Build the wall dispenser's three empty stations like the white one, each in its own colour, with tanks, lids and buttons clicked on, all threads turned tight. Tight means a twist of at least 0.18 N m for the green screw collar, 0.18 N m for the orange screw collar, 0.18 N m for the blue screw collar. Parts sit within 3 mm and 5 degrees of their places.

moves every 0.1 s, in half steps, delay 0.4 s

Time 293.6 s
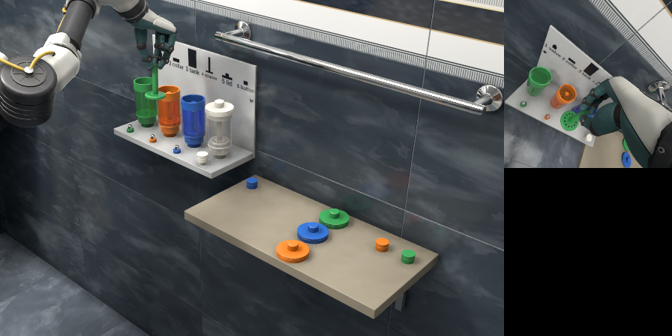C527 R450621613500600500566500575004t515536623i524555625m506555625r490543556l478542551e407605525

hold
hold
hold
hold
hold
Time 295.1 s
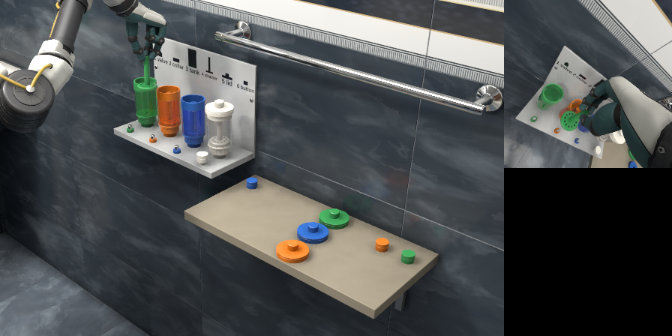C527 R442620628502600503566497575004t515536623i524555625m506555625r490543556l478542551e398618546

R491506517
hold
R497496500
hold
hold
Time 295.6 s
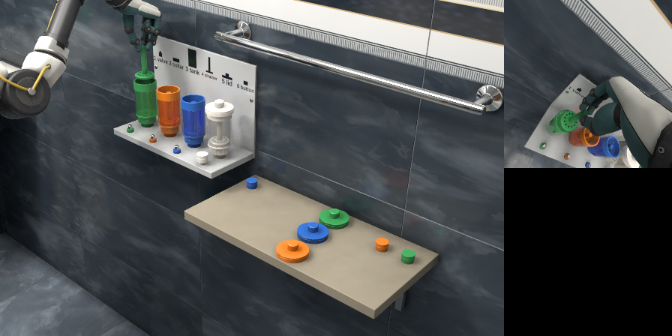C527 R438621645503600506565493575004t515536623i524555625m506555625r490543556l478542551e386626573

R497496500
hold
R498496497
hold
hold
hold
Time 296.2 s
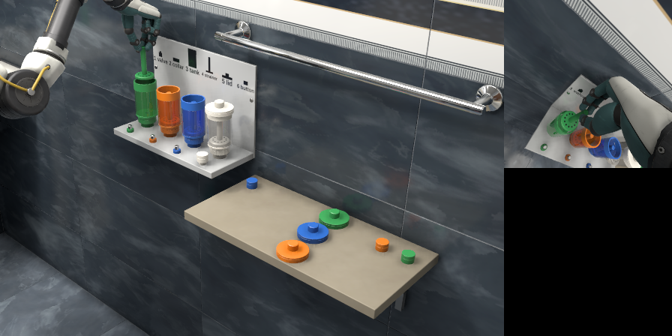C527 R438621645504600506565493575004t515536623i524555625m506555625r490543556l478542551e385626574

R497502500503500500500
R497510500
R498516497
R496514498
hold
hold
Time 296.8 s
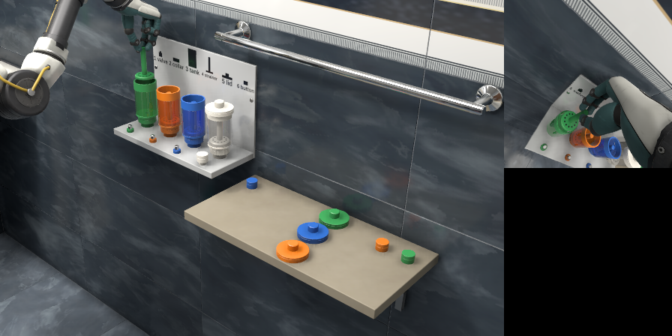C527 R438622645504600507565493575004t515536623i524555625m506555625r490543556l478542551e385626574

hold
R497522500
R497550500t500508498i499495498
R497570500
R497568500
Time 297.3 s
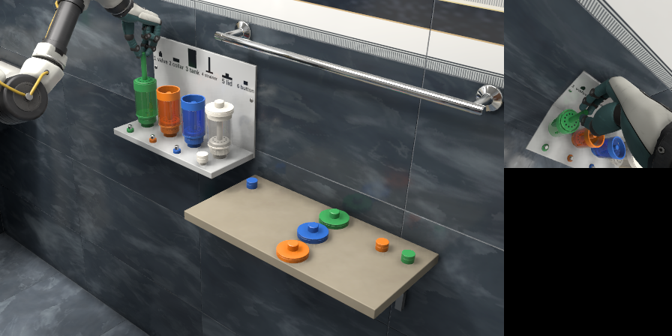C527 R438625645503600508565492575004t515536623i524555625m506555625r490543556l478542551e384628572

R497556500
R497540500
R497520500
hold
hold
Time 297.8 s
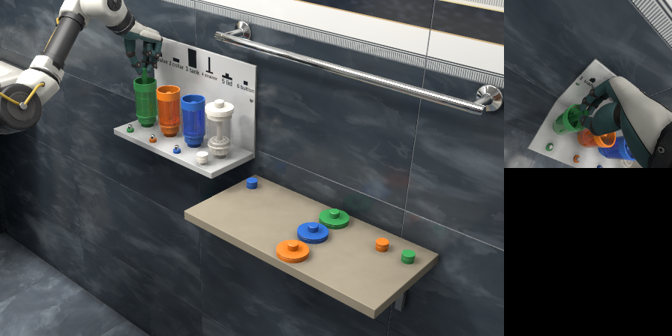C527 R438635645503600507565492575004t515535624i524554625m506555625r490543556l478542551e381632568

hold
Rt500504499i499498499m500498499
Rt500499500i500499500m500499500
Rt500498500i500502500m500502500
Rt500498500i500503500m500503500
hold
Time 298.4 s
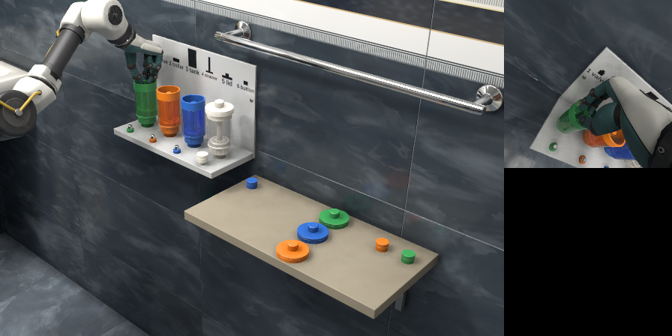C527 R438643645503600507565492575004t515535624i524554625m506555625r490543556l478542551e379634566

Rt500499500
hold
hold
R501488492500502500500t500488500i500511500m500512500r500499502l500499501
R506470478498508501500t500486500m500515500r500498506l501498505
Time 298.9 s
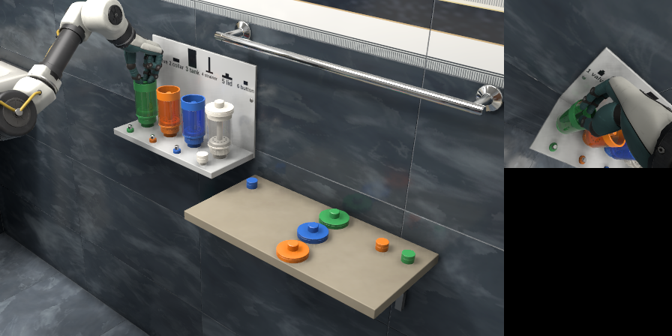C527 R438643645503600507565492575009t515533624i524557625m506558625r490543556l478542551e379634566

R515458453498516501500t500485500m500511500r500499504l500498504
R526456425499526498500t499485501i500504500m500505501r500500505l501499506
R533470404500530500500t499498501m500499501r500499505l500499504
R538486395498532501500t500505500l501499504
R541504393497530502500t500507500r500499503l500500502
R542518394497530502500r500500502
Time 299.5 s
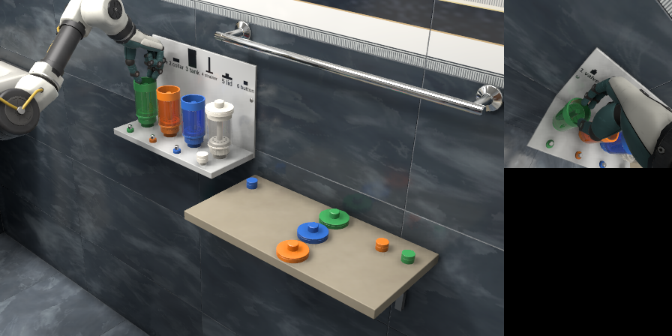C527 R439640643503600507568493573025t516527623i524567625m506569625r490541559l478540553e382633563

R541532403497530502500l500500501
R543544412498532504500
R544558419496532505500
R547568423496534505500
R541566436496530505500
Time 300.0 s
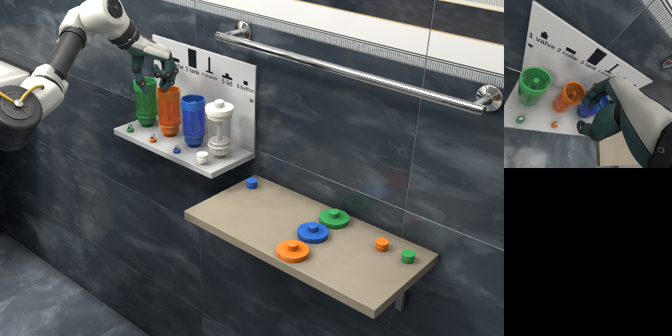C527 R450638616504600504586494551030t515524624i524569625m506570626r490540565l478539559e394620533

R531556451497524502500
R517538469498514501500
R506516488
hold
hold
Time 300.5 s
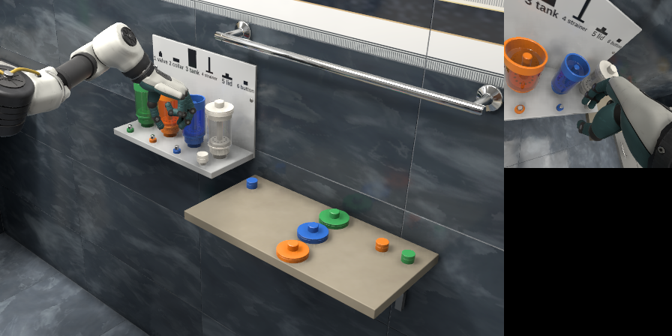C527 R460651597501600501596498529030t515524624i524569625m506570626r490540566l478539560e398606516

hold
hold
B500499500
B499495500
B497489500
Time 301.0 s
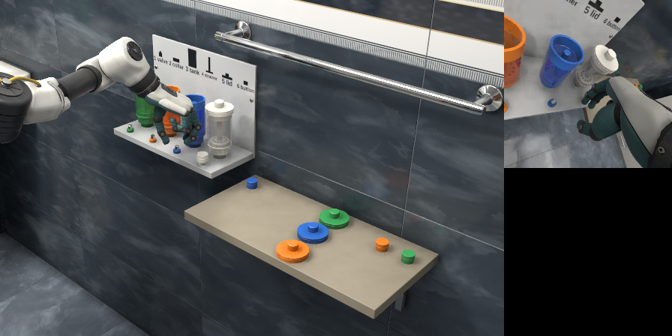C527 R463658592500600501598500521030t515524624i524569625m506570626r490540566l478539560e396609516

B495483500
B494478500
B493474500
B492469499
R496496501 B491466499
B490463500
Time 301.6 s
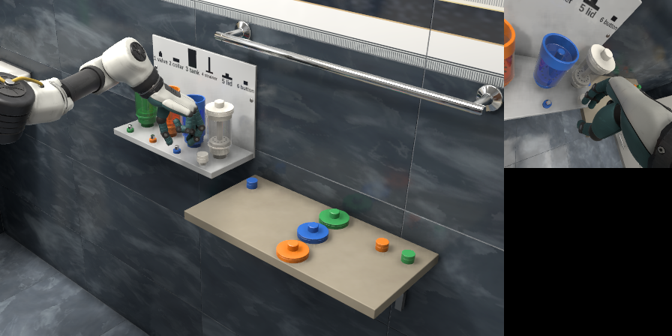C527 R466657590500600500598500521030t515524624i524569625m506570626r490540566l478539560e400609513

B489460500
B489459499
B489458499
B489458500
B489459500
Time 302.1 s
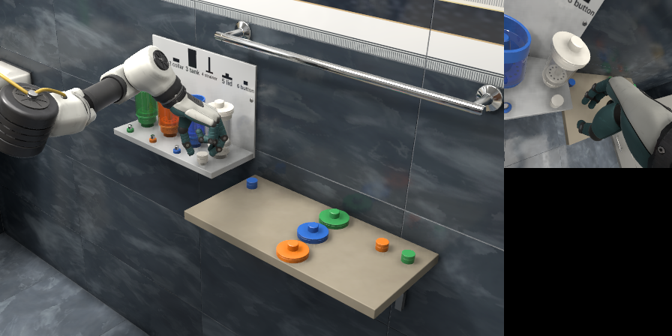C527 R480658577500600500598500520030t515524624i524569625m506570626r490540566l478539560e413609502

B489460499
B490463499
B491467500
B492470500
B494474500
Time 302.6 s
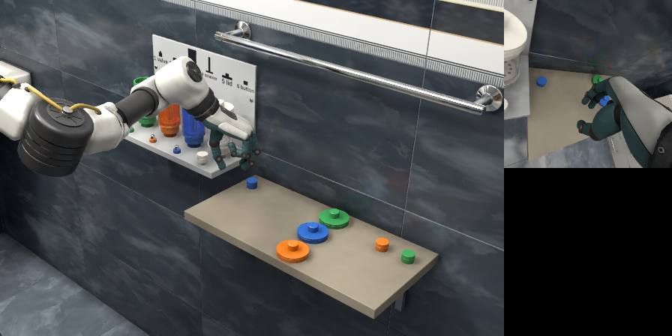C527 R498658562500600501598500520030t515524624i524569625m506570626r490540566l478539560e431609486

B495479499
B496484499
B497490500
B499496500
hold
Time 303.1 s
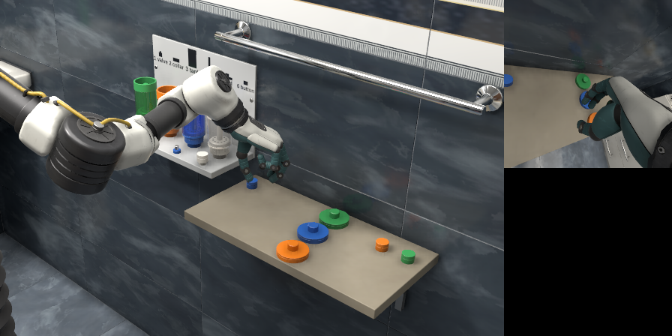C527 R511658550500600501598500520030t515524624i524569625m506570626r490540566l478539560e445609474

hold
hold
hold
hold
hold
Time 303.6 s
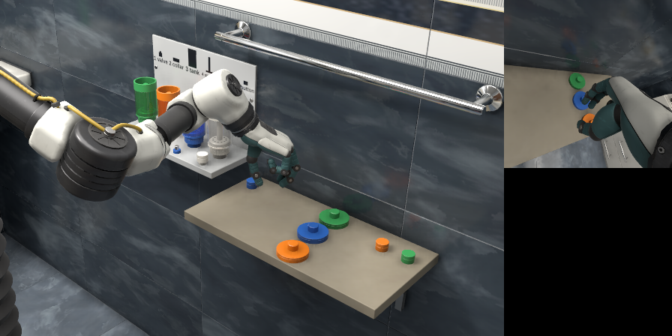C527 R515657546500600501598500520030t515524624i524569625m506570626r490540566l478539560e448609471

hold
hold
R523510497
R551526494
R580542492
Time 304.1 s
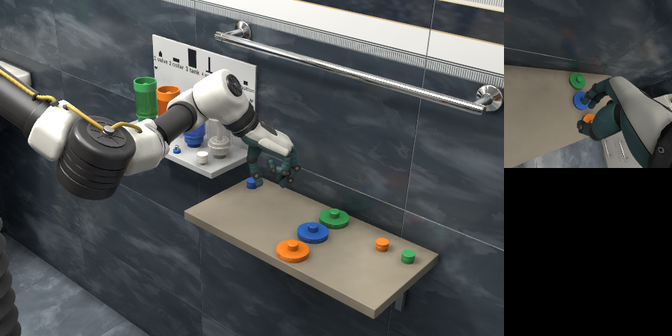C527 R516658546500600501598500520030t515524624i524569625m506570626r490540566l478539560e448609471

R590548492
R581546494
R562536495499500498500
R533518497
hold
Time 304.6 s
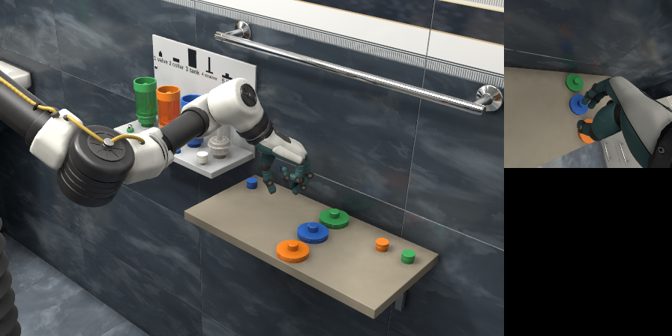C527 R525662545500600501598500520030t515524624i524569625m506570626r490540566l478539560e446617478

hold
hold
hold
R497512500
R497530500
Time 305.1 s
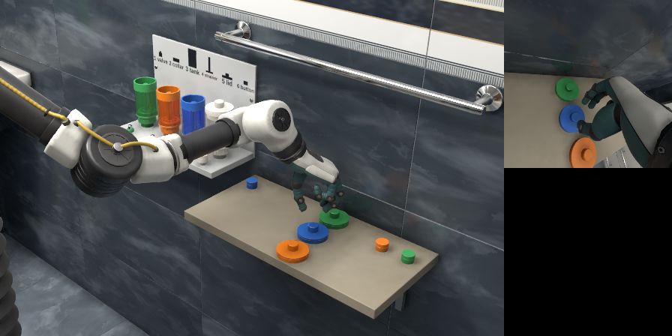C527 R538670544499600500598501520030t515524624i524569625m506570626r490540566l478539560e446622493

R496544498
R498544497
R498532497
R497518500499500498500
R497504500
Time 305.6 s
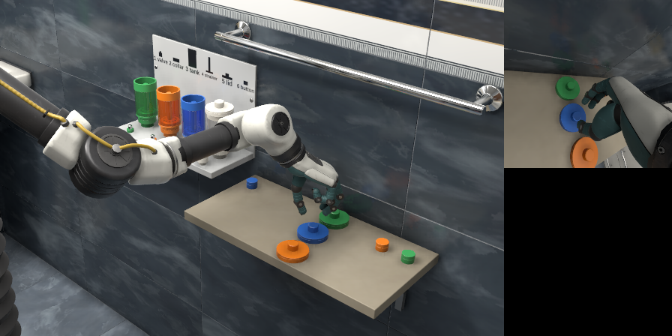C527 R538672544500600500598500520030t515524624i524569625m506570626r490540566l478539560e445623494

hold
hold
R497496500t500505500i500495500m500494499
Rt500510500i500490500
Ri500496500
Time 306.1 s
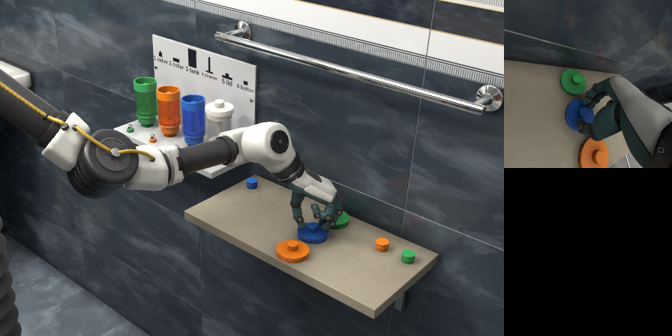C527 R538681544500600500598500520030t515524624i524569625m506570626r490540566l478539560e443626498

R497496500t500503500i499495500m500495500
Rt500497500i499500500
Rt500501500m501500500
Rt501509498i500498499m500500499r500500499l500501499
Rt501514497i500496499m500499499r500500497l501500497
Rt501509498
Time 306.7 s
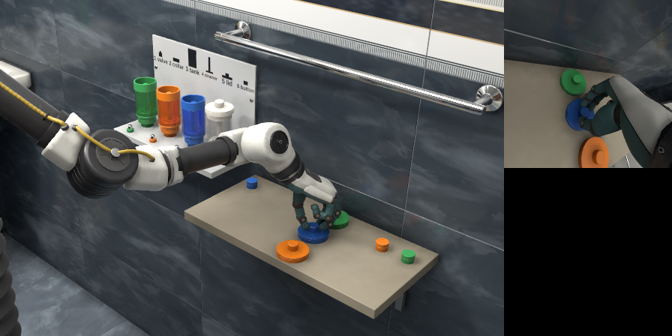C527 R538681544500600500598500520017t515532624i524563625m506564625r490540566l478539560e443626498

Rt501508497i499494498m500496498r500500497l501501497
Rr500500497l501501497
Rt501509497i499493498m500495498r500500497
Rt501510498r500500497l500500498
Rt501511497r500500497l500500498
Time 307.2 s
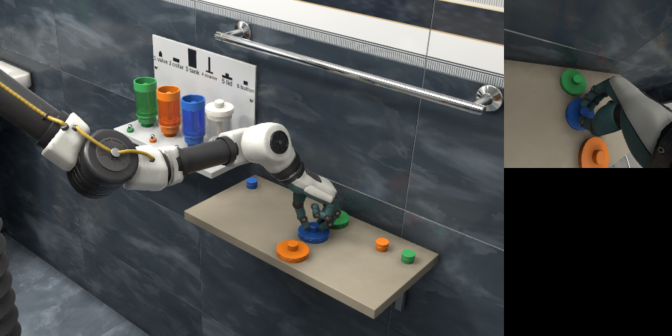C527 R538681544500600500598500520015t515533624i524563626m506564625r490540564l479539557e443626498

R494486502l500500498
R488468504500502500500t502512497i498493498r500501497l500501498
R476452511500504500500m500495499
R459444522500506500500l500501499
R452446527500506500500i499492498m500495498r499501499l500501499
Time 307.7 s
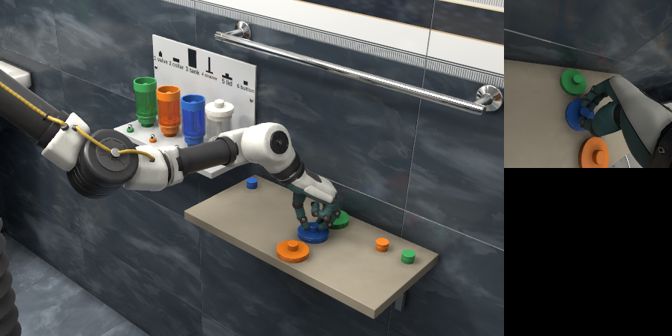C527 R538681544500600500598500520015t515532624i524562625m506563624r490540560l479540554e443626498

R454456525500504500500t502514496m500494498
R468472517500504500500r499501499
Rr500502499
Ri498491497
hold
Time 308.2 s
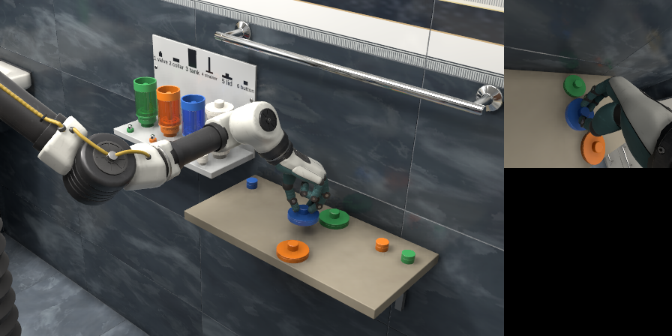C527 R531671548501600500599499517014t515533624i524562625m506562625r490541557l479541552e443625492

hold
R477482513
R455468524500502500500
R431454535500504500500
R420446541
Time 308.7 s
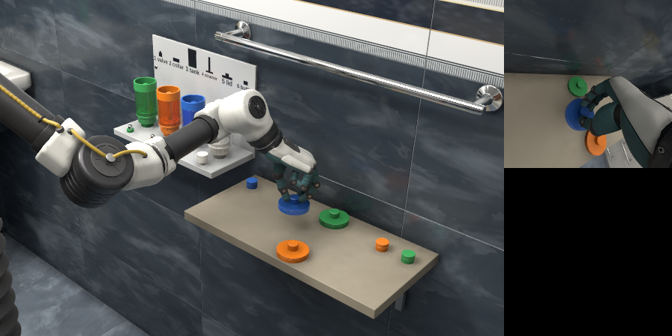C527 R528668550500600500599500515014t515533624i524562626m507562625r490543556l478542551e443626491

R414442546500504500500
R413442547
R413444547500504503500
R413442547500506503500
R413442547
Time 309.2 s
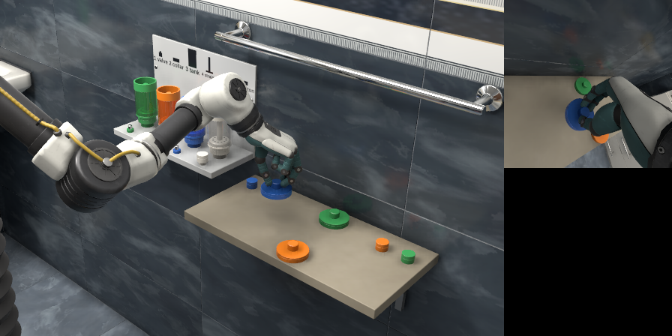C527 R516661556501600500599499513014t515533624i524562625m507562625r490543556l478542551e441628490

R413442547500504500500
R415444550500504500500
R417446556500506500500
R427452566498508501500
R437458579498510501500
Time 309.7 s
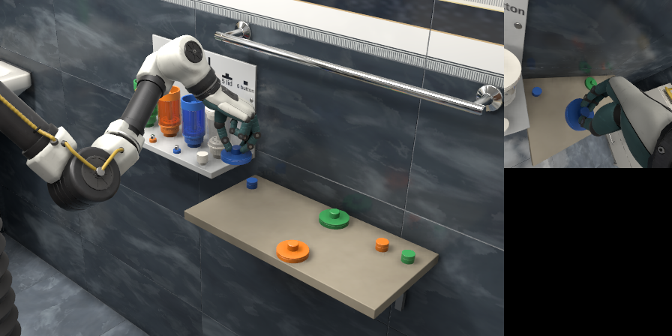C527 R495648567500600500600500509014t515533624i524562625m506562625r490543556l478542551e433636503

R444464588498512501500
R449468595500512500500
R455472595500512500500
R463476596500510500500
R483488593
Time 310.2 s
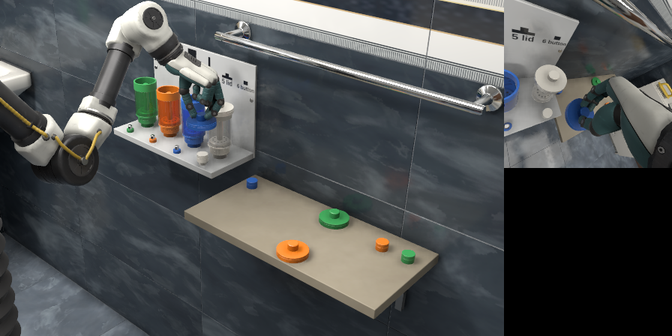C527 R477636582500600500600500503014t515533624i524562625m506562625r490543556l478542551e417640533

R503504589
R512516569
R514520547
R507514522t503514495m499494497
R500504507
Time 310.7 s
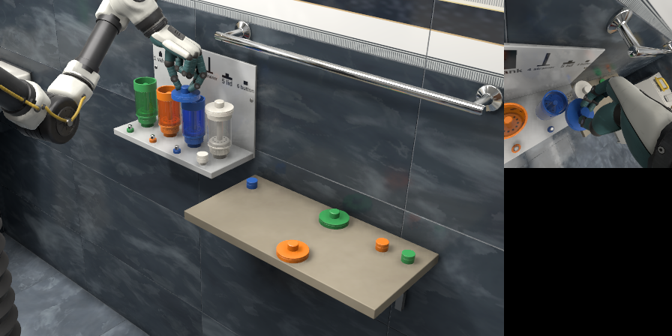C527 R467630606500600499600500494014t515533624i524562625m506562625r490543556l478542551e404629557

hold
hold
hold
R499504498503500500500
R498512497504500499500
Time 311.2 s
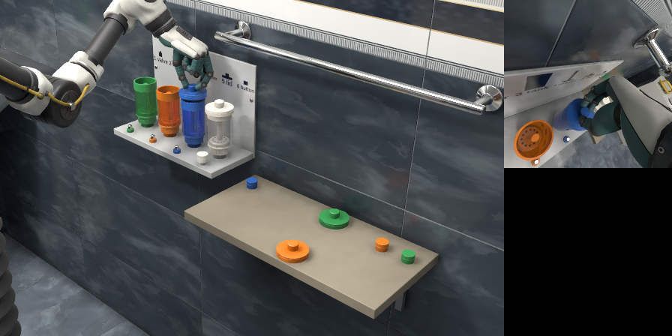C527 R470634617500600499600500494014t515533624i524562625m506562625r490543556l478542551e405624561

R498516497
R496514498
R497508500
hold
hold
